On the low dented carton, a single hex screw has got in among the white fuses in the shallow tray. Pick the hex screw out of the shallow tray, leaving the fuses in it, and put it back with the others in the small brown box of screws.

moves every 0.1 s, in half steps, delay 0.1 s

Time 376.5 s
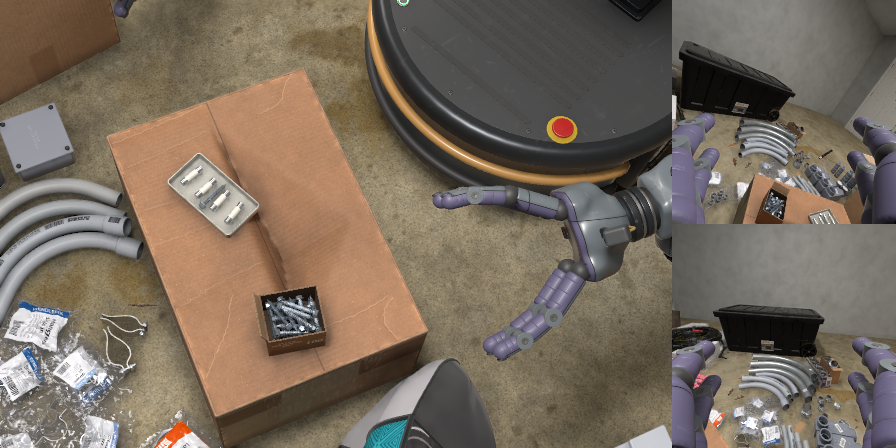C567 R423789455450507414414492550151t522413676i522587676m478587676r478413676e483726596 L546789353406507466466458584151t522588676i522412676m478412676r478588676e680805451

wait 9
L498502500t500499500i500501500m500501500r500499500
L493508507500500496500t500491500i500509500m500509500r500491500
L483518512501498490500t500488500i500512500m500512500r500488500
L472528521502498484500t500489500i500511500m500511500r500489500
L459538531501500478500t500493500i500511500m500511500r500489500e529470442
L450546540501502474500t500495500i500511500m500511500r500489500e506486447
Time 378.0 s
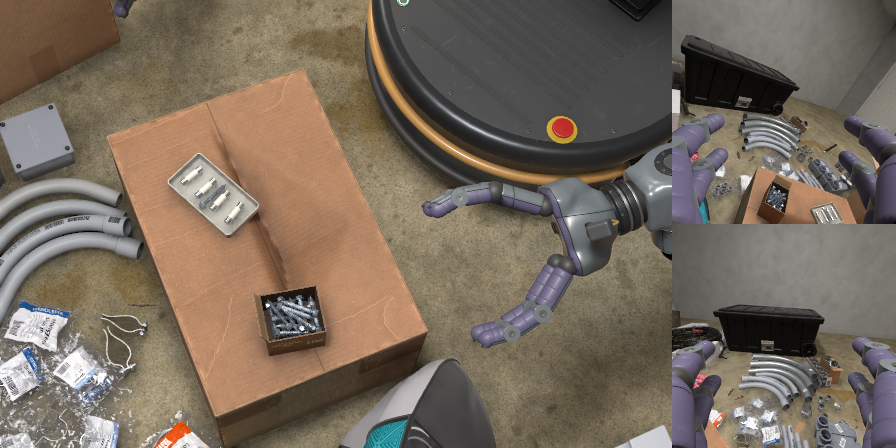C567 R423789455450507414414492550151t522413676i522587676m478587676r478413676e483726596 L541795357408516465461461583130t522574676i522426676m478426676r478574676e685800442

L447550544503504471500t500495500i500511500m500511500r500489500e476512467
L445552547504506469500t500494500i500511500m500511500r500489500e454530481
L444552551504506469500t500493500i500511500m500511500r500489500e442536485
L442554553506506469500t500492500i500511500m500511500r500489500e436536483
L440554555506506469500t500491500i500512500m500512500r500488500e431534482
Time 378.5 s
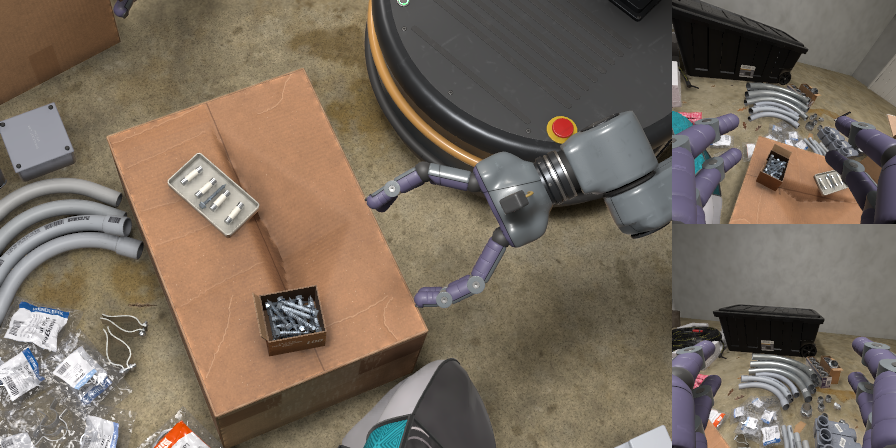C567 R423789455450507414414492550151t522413676i522587676m478587676r478413676e483726596 L525810370414541469455470584102t522565676i522443676m478443676r478557676e673807437

L440552557505506471500t500491500i500512497m500512497r500488497e427530482
L440550557505506471500t500491500i500512491m500512491r500488491e426528485
L440550557507504473500t500491500i500512483m500512483r500488483e422526489
L440550559507502475500t500491499i500511484m500511484r500489484e423524495
L441550561506502479500t500489490i500510489m500510489r500490489e424520503
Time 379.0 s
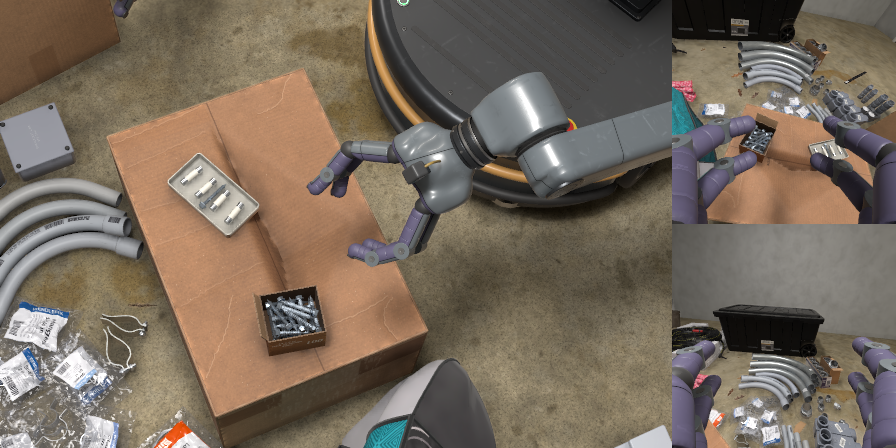C567 R423789455450507414414492550151t522413676i522587676m478587676r478413676e483726596 L509826387427564475451478584067t522550676i522464663m478464663r478536663e652815434

L441548561504502481500t500488485i500510496m500510496r500490496
L444544557502500484500t500488483i500510499m500510499r500490499e448496452
L451538550503498488500t500489489i500511500m500511500r500489500e466468385
L459536543503498490500t500492495i500505500m500505500r500495500e466452367
L462536539501496492500t500494499i500505500m500505500r500495500e456444380
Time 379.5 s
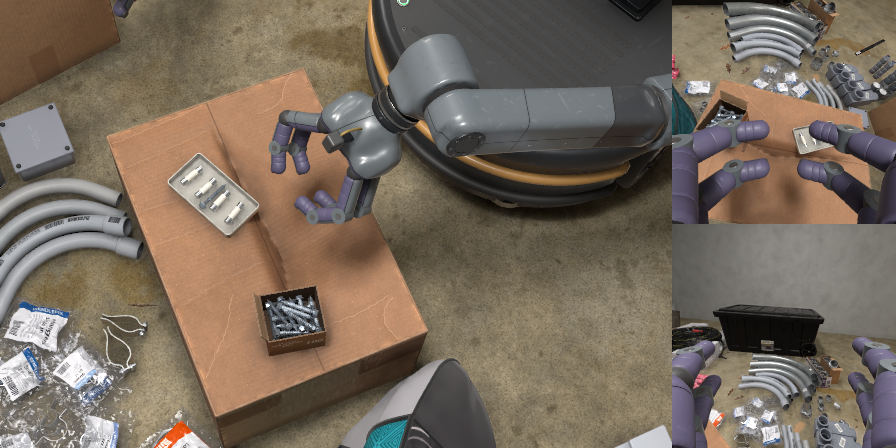C567 R423789455450507414414492550151t522413676i522587676m478587676r478413676e483726596 L493838402438575476447484584032t522530657i522479656m478479656r478521656e637811416

L464536536499496494500t500495500e446442398
L466534536499496494500t500495500e438444417
L466534534500494496500t500493500e429444430
L466532534500494496500t500494500e423440441
L467532532498494496500t500499499i500501499m500501499r500499499e420442457
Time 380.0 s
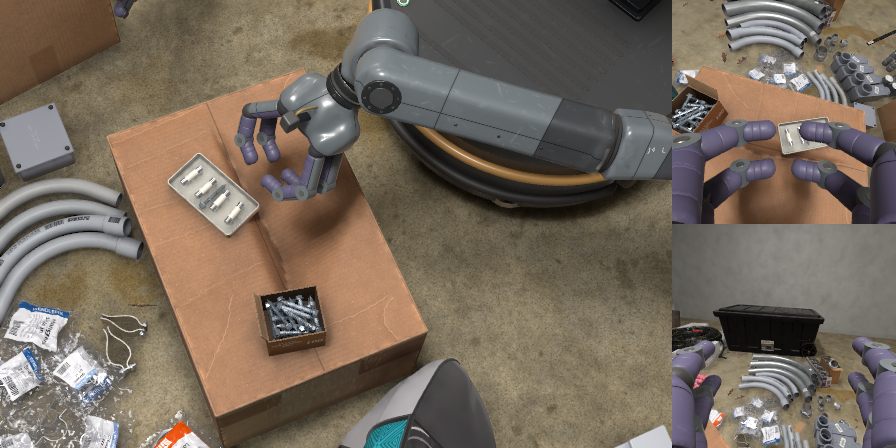C567 R423789455450507414414492550151t522413676i522587676m478587676r478413676e483726596 L484848411443577471442488581021t522522656i522482656m478482656r478518656e623799397

L466534532498492498500t500498498i500505498m500505498r500495498e414444470
L464540534496490498500t500498500i500500499m500500499r500500499e401440479
L462542535492490499500i500499501m500499501r500501501e393442496
L461546531490488501500e393448517
L463552525488486501500e396458536
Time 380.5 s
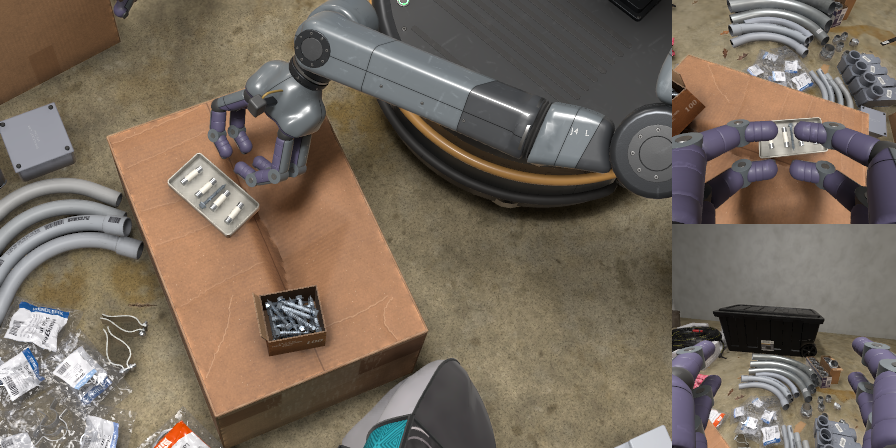C567 R423789455450507414414492550151t522413676i522587676m478587676r478413676e483726596 L474858420447576462435493576015t522518656i522484655m478484655r478516655e597783390

L468550516488486501500e411470545
L475542507492490501500e436484542
L484532498494494501500e461492531
L491524495498496500500e476494519
L496514496500498498500e487494510
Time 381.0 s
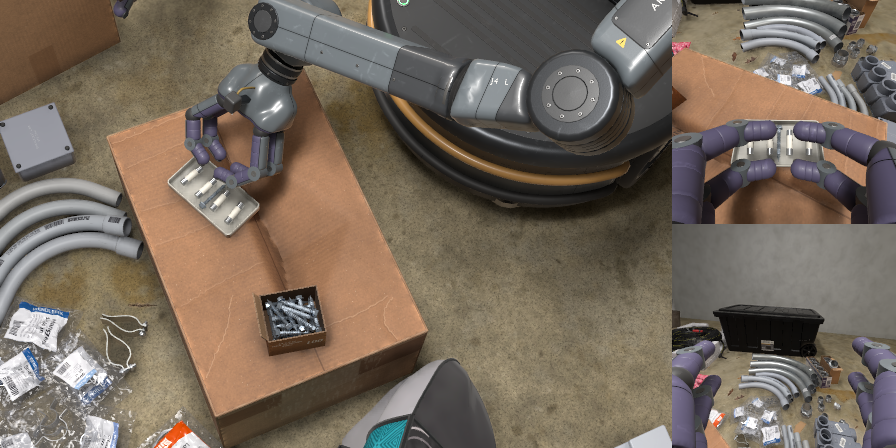C567 R423789455450507414414492550151t522413676i522587676m478587676r478413676e483726596 L466871423451571449427500569015t522518656i522483656m478483656r478517656e576776400

L498506498
hold
hold
hold
hold
L500504498e496492498
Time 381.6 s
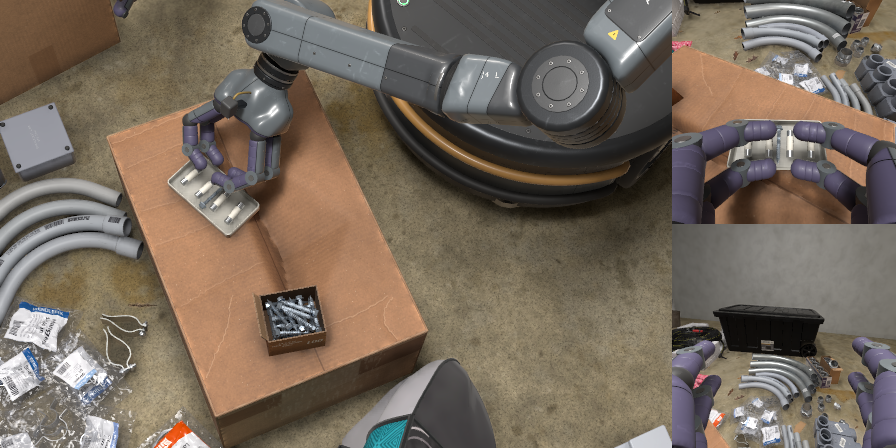C567 R423789455450507414414492550151t522413676i522587676m478587676r478413676e483726596 L466873422452571448427500568015t522518656i522483656m478483656r478517656e574775402

L499506494502500500500e490488499
L499506494e488488501
L499506494502500498500e490488501
L500508496e490488503
L497506494502500498500e490488501
